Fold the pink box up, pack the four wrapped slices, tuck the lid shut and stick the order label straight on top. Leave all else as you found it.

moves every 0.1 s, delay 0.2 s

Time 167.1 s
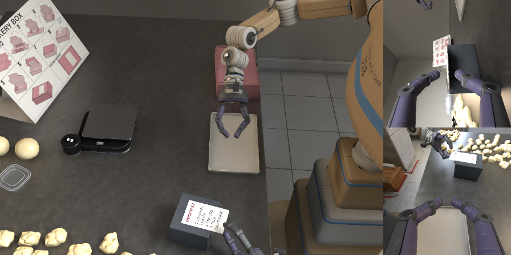C546 R533742482495553415400500506012t500485646i500514647e580693575 L524756408444501583501600499025t500521646i500480647e609713361

L501498501500500500500t500496500i500505500
Lt500496500i500505500
Lt500496500i500505500
Lt500496500i500505500
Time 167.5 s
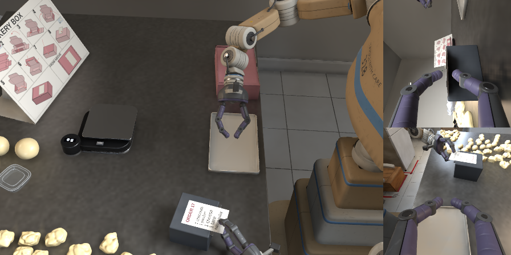C546 R533742482495553415400500506012t500485646i500514647e580693575 L523756410443500582500600500015t500517646i500485647e609713361

Lt500496500i500505500
Lt500496500i500505500
Lt500496500i500505500
Lt500496500i500501499
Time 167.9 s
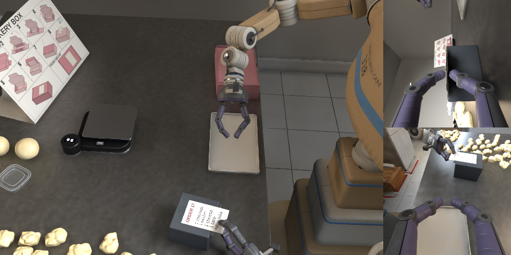C546 R533742482495553415400500506012t500485646i500514647e580693575 L523756410443500582500600500004t500512646i500491647e609714361

Lt500496500i500500499
Lt500499499i500506497
Lt500498498i500510496
hold
